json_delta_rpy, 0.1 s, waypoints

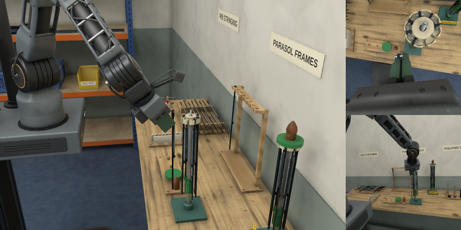R 424 -285 273, 56 15 -81, 26 -97 0, 2. Camera 296 -1070 654, 17 90 -41, 98 -18 0

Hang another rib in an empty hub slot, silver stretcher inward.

{"arm": {"position": {"x": 7.0, "y": -34.0, "z": -2.1}, "rotation": {"roll": 0.0, "pitch": 0.0, "yaw": 1.5}, "grip": 0.00}}
